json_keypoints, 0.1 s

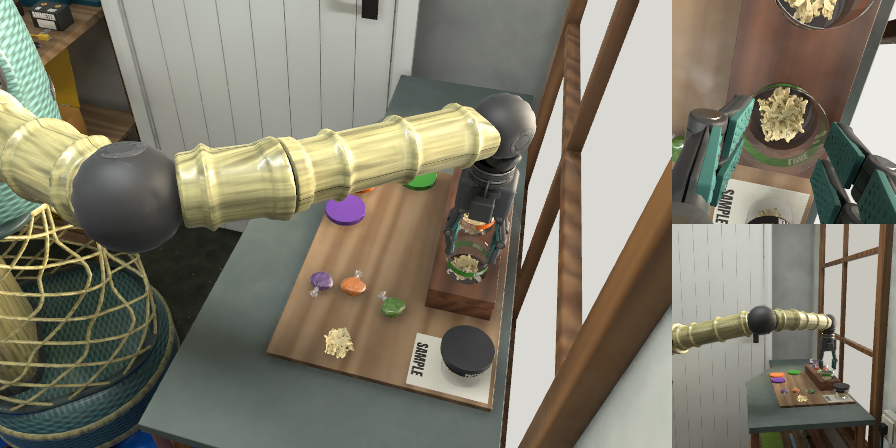R 773 -678 930, 1 0 -100, 73 -68 1, 55. Camera 301 -1176 1631, 29 64 -71, 91 -41 1
{"arm": {"points": [772.0, -678.0, 1049.8, 745.5, -652.6, 929.5, 800.3, -703.5, 930.0]}}

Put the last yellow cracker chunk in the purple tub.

{"arm": {"points": [766.3, -678.9, 1057.3, 737.3, -651.6, 937.1, 797.0, -706.2, 937.5]}}
